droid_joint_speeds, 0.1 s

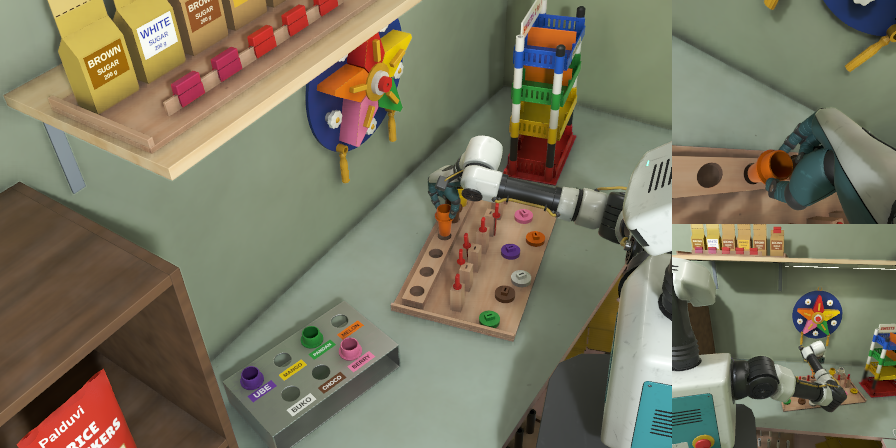R joints 10 58 92 37 -68 36, 470 -583 112, 0 0 -100, 85 -53 0, 19, tips 15 21 124, 15 67 125, 7 43 69, -10 40 61, -21 40 55. Torso joints 355. Base. Camera 119 746 1250, 33 -69 -65, -93 -35 -10

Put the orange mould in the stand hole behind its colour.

[0.39, -0.13, 0.36, -0.11, -0.66, 0.07, 0.96, 0.000, 0.000, 0.000, 0.000, 0.000, 0.000, 0.000, 0.000, 0.000, 0.000, 0.000, 0.000, 0.000, 0.000, 0.000, 0.000, 0.000, 0.000, 0.00]
